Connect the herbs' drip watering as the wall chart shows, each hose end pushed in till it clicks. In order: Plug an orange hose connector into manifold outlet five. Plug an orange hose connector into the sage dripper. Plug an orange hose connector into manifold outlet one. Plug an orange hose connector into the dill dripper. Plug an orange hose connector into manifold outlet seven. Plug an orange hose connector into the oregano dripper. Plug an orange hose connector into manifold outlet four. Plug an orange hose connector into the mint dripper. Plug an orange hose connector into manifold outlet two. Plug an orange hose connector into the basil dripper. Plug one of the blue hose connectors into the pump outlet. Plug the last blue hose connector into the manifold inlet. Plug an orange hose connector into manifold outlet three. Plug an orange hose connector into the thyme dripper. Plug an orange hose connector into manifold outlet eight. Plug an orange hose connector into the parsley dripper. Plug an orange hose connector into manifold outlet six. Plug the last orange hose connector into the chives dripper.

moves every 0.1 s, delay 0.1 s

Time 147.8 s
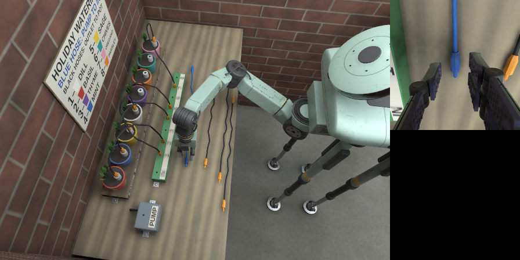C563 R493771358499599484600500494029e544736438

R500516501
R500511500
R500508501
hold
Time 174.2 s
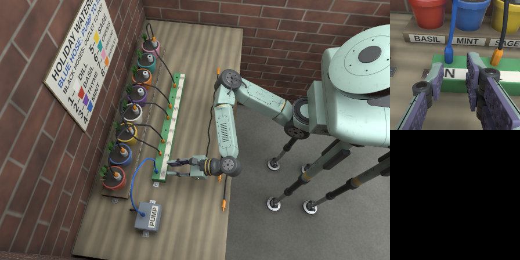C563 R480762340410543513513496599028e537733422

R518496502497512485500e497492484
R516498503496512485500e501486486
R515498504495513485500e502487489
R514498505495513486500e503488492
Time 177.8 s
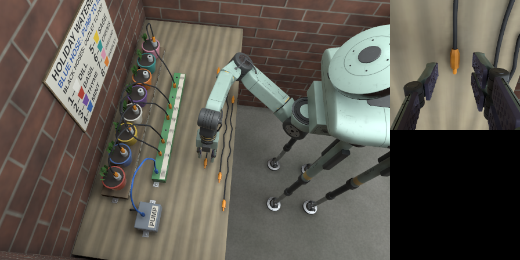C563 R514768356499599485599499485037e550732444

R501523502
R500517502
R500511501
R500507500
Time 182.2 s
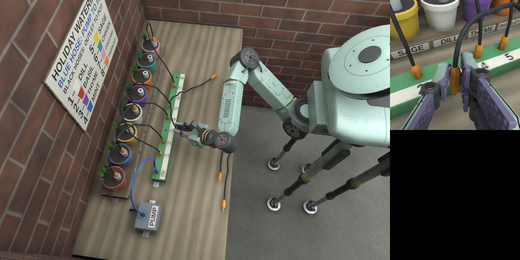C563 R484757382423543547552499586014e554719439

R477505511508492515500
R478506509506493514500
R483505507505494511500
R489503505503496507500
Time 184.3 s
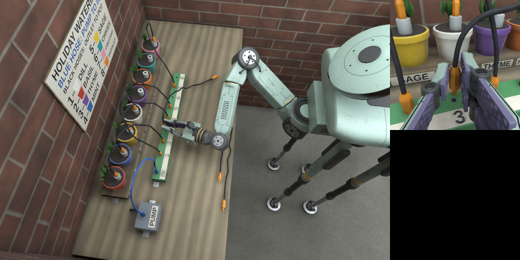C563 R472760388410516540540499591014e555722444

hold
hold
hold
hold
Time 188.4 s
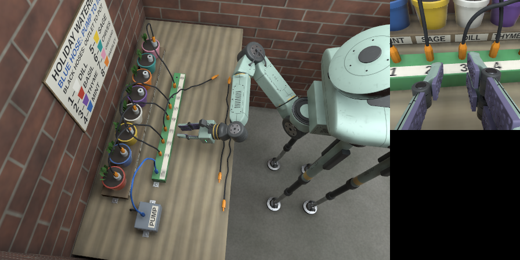C563 R490760381412543520521499598031e564729457

R517498525498490484500
R517498532498489484500e544516529
R517499537499489484500e548513527
R517499541499489484500
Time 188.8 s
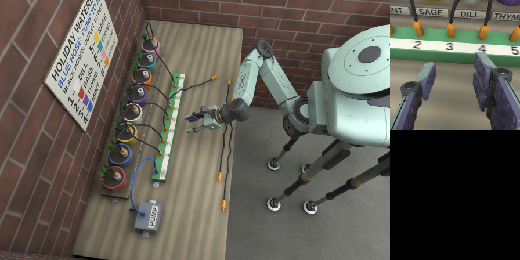C563 R498760390423563505506499600046e579738469

R516499544500489483500
R516500546501489484500
R516500547502490484500
R516500548502490484500
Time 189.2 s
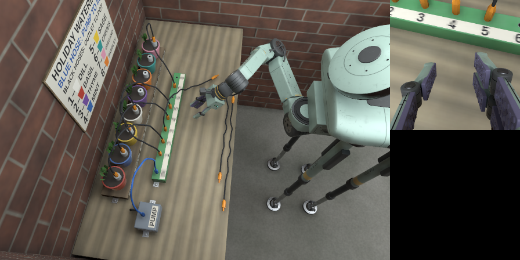C563 R505759408440580494489500599046e596744477

R515500547503490484500
R516500548504490484500
R516500549505489484500e511489500
R516500548506489484500e515474497
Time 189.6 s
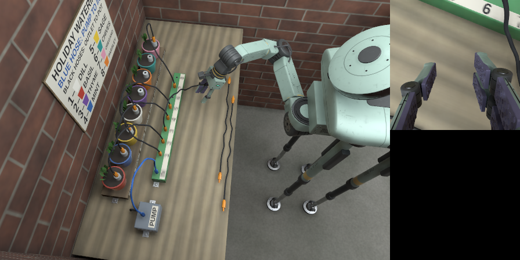C563 R513759431463592489472501596046e604745479

R516500548506490484500e517465494
R516500546507490485500e510468492
R515501545508490486500e502477493
R514502543508490486500e500476492
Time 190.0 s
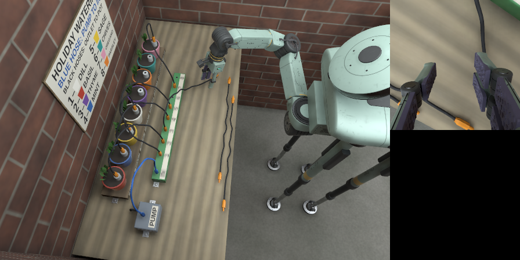C563 R520759451487599493457501590046e609733476

R513504539508490486500e497477491
R511507531509490487500
R508509524509490488500
R504509514507493491500
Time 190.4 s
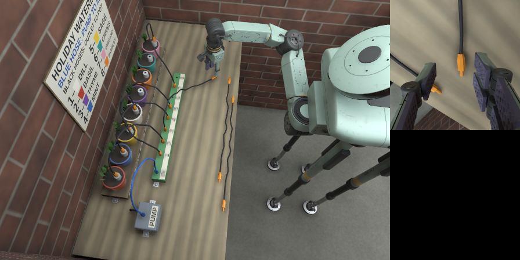C563 R525761467507600503444501583046e607726473

R502508505505495494500
R500505501
hold
hold
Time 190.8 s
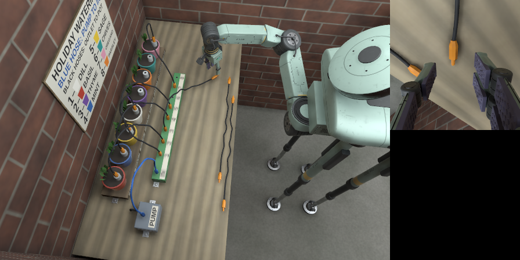C563 R526764469514599509439501579046e605726473

hold
R499507498500501500482
R498514497
R497522496500501500500
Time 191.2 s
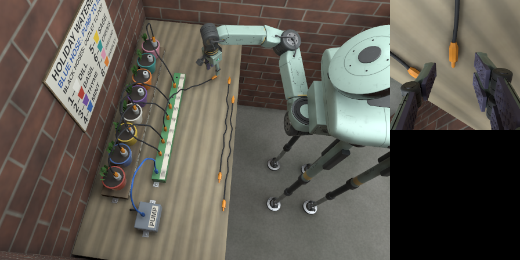C563 R526766468514599509439501579046e605726473

R497526495
R498523496500501500500
R499518498
R500512499
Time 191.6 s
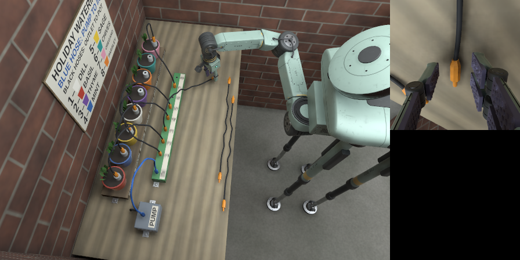C563 R525776467514599509440501580031e604731475

R500508500
hold
hold
R500500500500500500472
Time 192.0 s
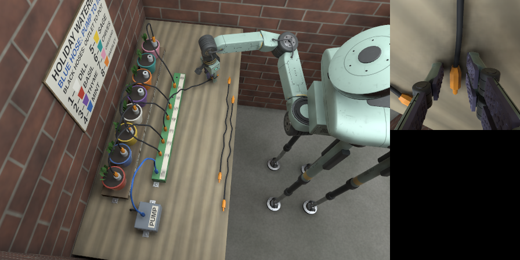C563 R525778467514599509440501580028e604732475

hold
hold
hold
hold
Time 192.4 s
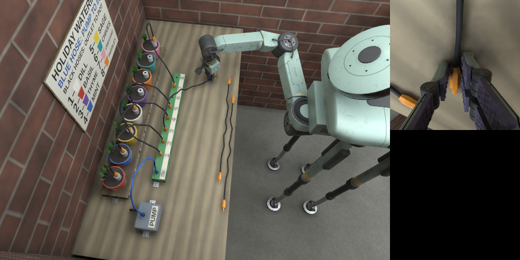C563 R525778467514599509440501580014e604732475

hold
hold
hold
hold
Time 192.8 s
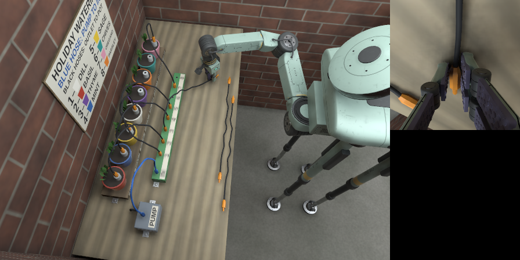C563 R525778467514599509440501580014e604732475

hold
R500490500499502502500
R499478499497504505500
R497464497494507509500
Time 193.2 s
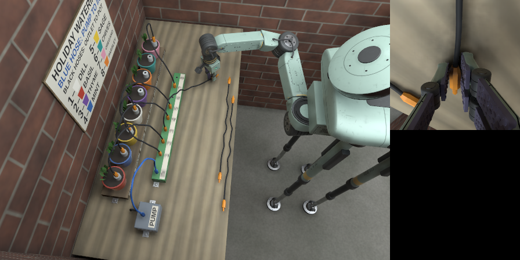C563 R524774467511599507443500582014e606731475

R494457495492508512500
R489456491492508513500
R484459487492508514500
R479465483492508515500
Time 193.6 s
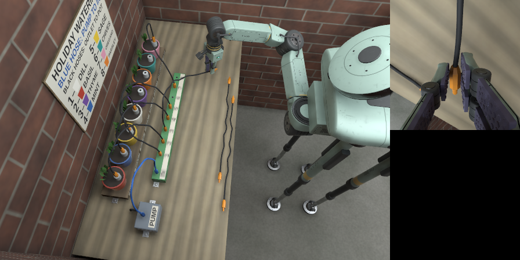C563 R521758464495600497452500587014e609728474

R475468479492508516500
R472473476492507517500
R469477474493507517500
R467481472493507517500
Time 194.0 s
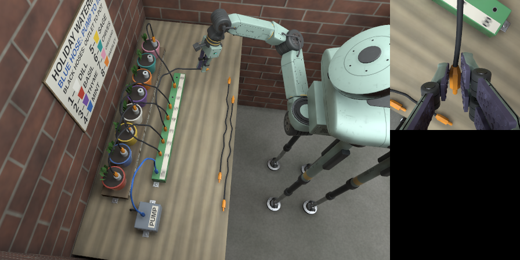C563 R508743453468594487463500593014e607727474

R466484472493506518500
R465486473493505519500
R465487475494505519500
R464489477495505518500
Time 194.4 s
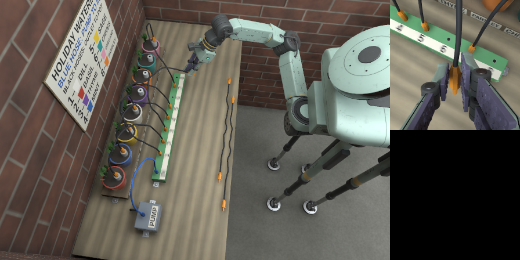C563 R493737442444581483471500596014e605730474

R463491480495505518500
R463493483495505519500
R462495486496504519500
R461498489496504519500
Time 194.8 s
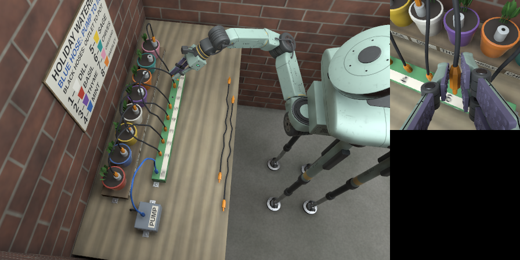C563 R477733434423562482478500597014e600734475

R459501491496504520500
R457504492496504520500
R457506494497503519500
R455509494498503518500
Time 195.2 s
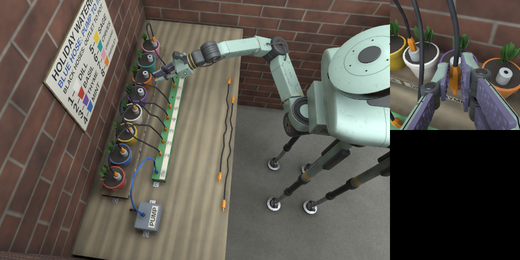C563 R462734431410541484482500598014e595740476

R456511493498503516500
R465512494498502512500
R478510497499501507500
R490506499
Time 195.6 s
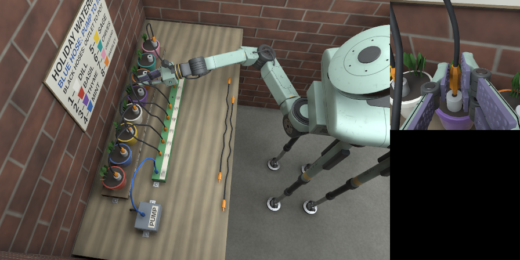C563 R445738429403521486485500599014e582752474

hold
hold
R500501500
hold
R501503500
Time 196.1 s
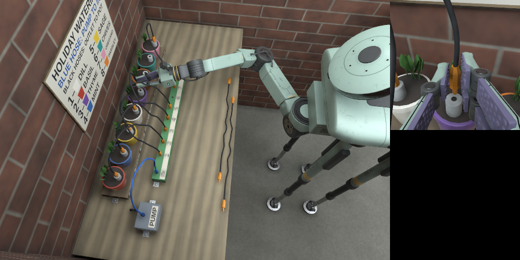C563 R444739429403520486486500599014e582753473

R502505499
R501506500
R500506500
R500508500
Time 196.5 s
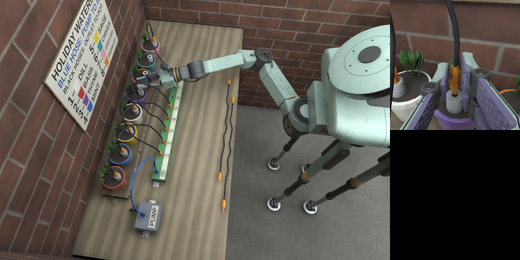C563 R444741428403520486486500599014e582755474

R500509500
R500511500
R500513500
R500513500
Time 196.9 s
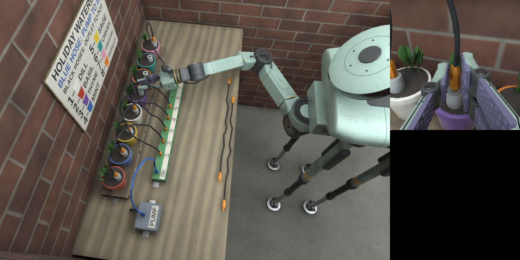C563 R444743428403518486486500599014e582759474

R499513500500500497500
R498513500500500494500
R498508500
R499504500500501497500
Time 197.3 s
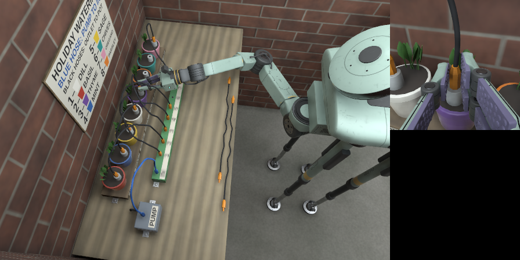C563 R444744428403520486485500599014e582759474

R500500500500501500500
R500499500
hold
hold
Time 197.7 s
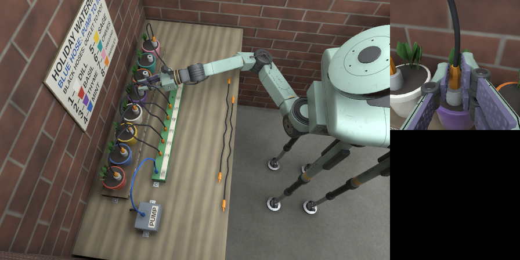C563 R444744428403521486486500599014e582758474

hold
R500499500500500501514
hold
hold
hold
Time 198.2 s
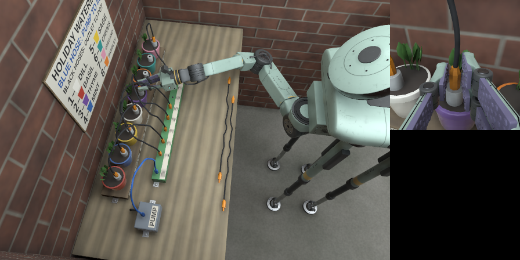C563 R444744428403520486486500599019e582758474

hold
hold
R501500500
R510499502500499499500
R521498503e521495508
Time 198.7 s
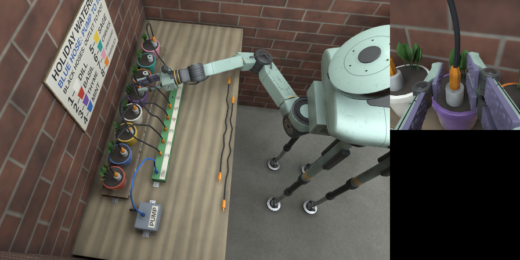C563 R445744428403520486486500599028e582759474

R535497506500499499500e532496511
R546497506500499498500e542494512
R552496507500498497500e549491511
R555495508501497497500e555489509
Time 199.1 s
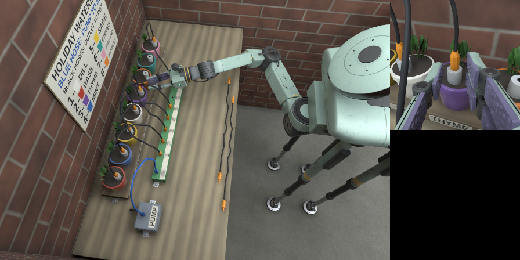C563 R461743431404522485485500599028e600756479

R555494508501495495500e556486505
R554495508501494493500
R550494507502492490500
R545493506503489487518
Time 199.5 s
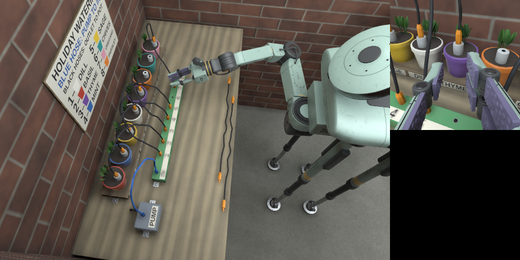C563 R482741434406528480479500598028e618752480

R537494504504487485500
R528496504505486485500
R523499505506486486500
R522501506506486486500
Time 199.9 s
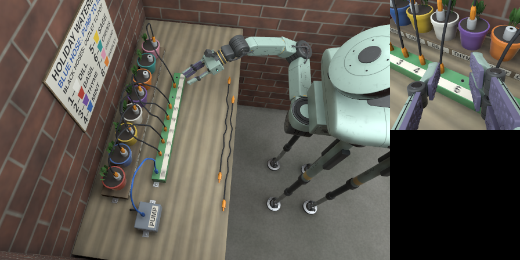C563 R498739436418547468464500593040e626749480

R522503507507487486500
R522505508507487487500
R522507509508487487500
R522509511509487487500
